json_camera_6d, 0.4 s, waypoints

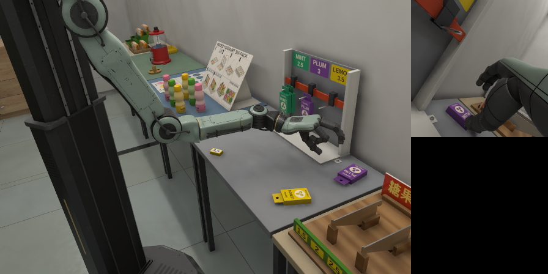R 425 25 1127, 70 71 7, 54 -46 -71, 74, tips 19 9 149, 31 103 150, 8 103 150, -13 48 80. Base. Camera 715, -10 -87 -48
{"arm": {"position": [0.425, 0.025, 1.127], "rotation": [0.473, -0.534, 0.701, 0.538, -0.455, -0.710], "gripper": 0.074, "thumb": [0.019, 0.009, 0.149], "index": [0.031, 0.103, 0.150], "middle": [0.008, 0.103, 0.150], "ring": [-0.013, 0.048, 0.080]}, "base": [0.000, 0.000, 0.000]}

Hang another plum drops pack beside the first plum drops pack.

{"arm": {"position": [0.453, 0.052, 1.101], "rotation": [0.637, -0.591, 0.495, 0.591, -0.038, -0.806], "gripper": 0.075, "thumb": [0.019, 0.010, 0.149], "index": [0.030, 0.103, 0.150], "middle": [0.008, 0.102, 0.150], "ring": [-0.013, 0.048, 0.079]}, "base": [0.000, 0.000, 0.000]}
